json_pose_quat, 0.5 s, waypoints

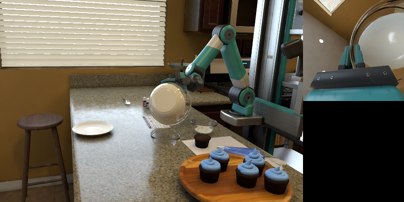R 723 32 266, 92 38 9, -7 39 -92, 11. Camera 1127 1115 473, -29 -93 -24, -96 29 3
{"arm": {"position": [0.723, 0.032, 0.266], "rotation": [0.684, -0.474, 0.479, -0.278], "gripper": 0.011}}

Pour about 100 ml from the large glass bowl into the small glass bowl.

{"arm": {"position": [0.724, 0.034, 0.303], "rotation": [0.692, -0.465, 0.479, -0.275], "gripper": 0.000}}
